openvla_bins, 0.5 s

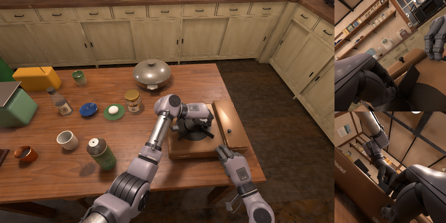R 215 173 662, -20 -33 92, -29 -88 -37, 26, tips 16 27 124, 22 69 125, 5 68 125, -12 42 56, -28 39 51. L 179 57 726, 50 51 70, -86 36 36, 0, tips 16 -46 122, 21 -53 126, 5 -48 124, -12 -41 60, -27 -39 55. Base. Head 14 52. Camera 1406, 0 -62 -78

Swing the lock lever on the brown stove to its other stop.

131 137 109 105 129 132 75 127 114 132 129 135 130 128 136 131 128 128 128 128 128 128 128 128 128 128 128 128 0 127 134 131 129 125 129 128 125 129 128 127 127 128 127 126 128 128 128 128 128
